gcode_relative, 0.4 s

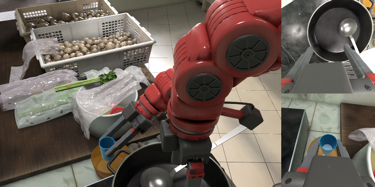R 812 5 85, 74 23 -63, 30 -95 0, 40. L 672 236 257, 0 0 -100, 0 -100 0, 80. Camera 771 503 678, -8 -77 -64, -100 10 0

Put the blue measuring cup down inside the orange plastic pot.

T1 G91 G1 X1.1 Y0.4 Z-36.4 A0.0 B0.0 C0.0 S37.3
